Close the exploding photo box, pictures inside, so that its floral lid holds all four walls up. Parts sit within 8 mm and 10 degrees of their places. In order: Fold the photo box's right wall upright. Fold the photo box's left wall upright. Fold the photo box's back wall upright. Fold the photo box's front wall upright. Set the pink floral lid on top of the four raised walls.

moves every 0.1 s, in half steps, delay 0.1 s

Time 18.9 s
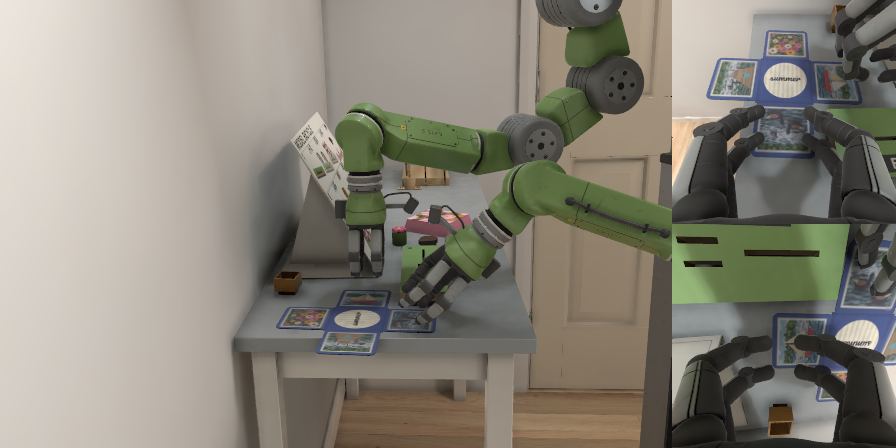C516 R507601537499600490489490401020t518482630i518518631m482519631r482481631e582549559 L524601506431571512517500598042t518529647i518471647m482469647r482530647e637570469

L503516501m500501500
L506514499
L511514495
L516514492m500502500r500500501
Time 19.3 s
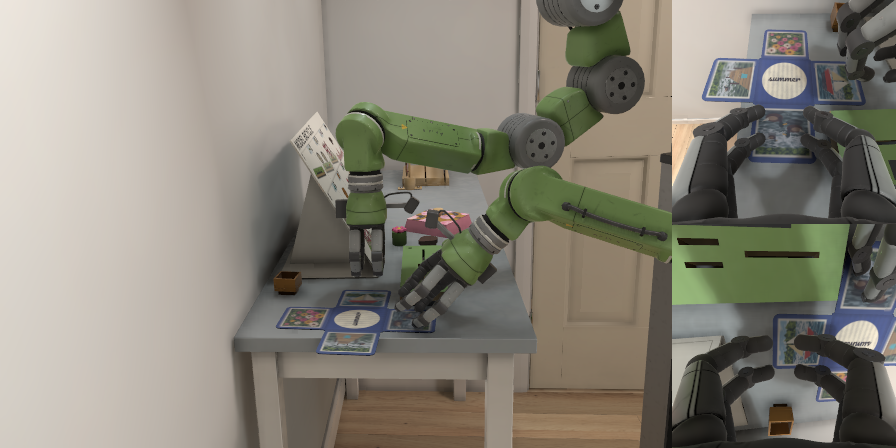C516 R508600537499600490489490401020t518482630i518518631m482519631r482481631e582549559 L523602506430570512518501598042t518529647i518471647m482470646r482529646e637570469

L522514490r500500501
L525514488
L524514489m500500501
L522514490m500499501
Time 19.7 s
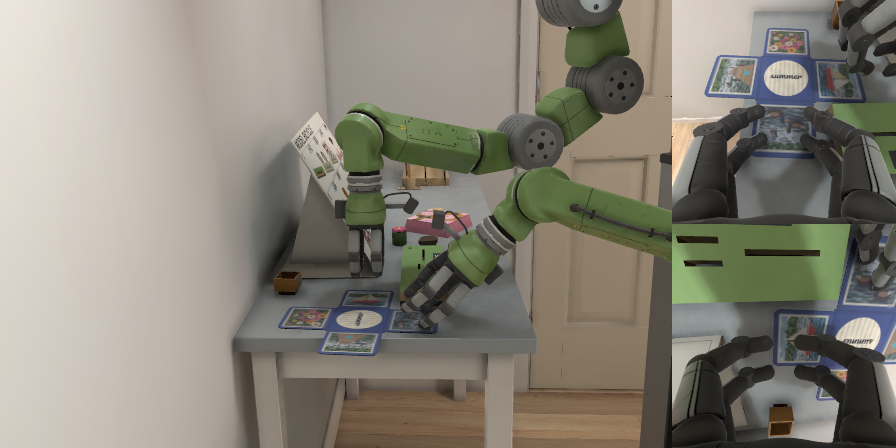C516 R507601537499600490489490401020t518482630i518518631m482519631r482481631e582549559 L526602504430570512518500598042t518529647i518471647m482472646r482528646e640570467

L521514488
L521514488m500498501
Lr500502502
Lm500497501
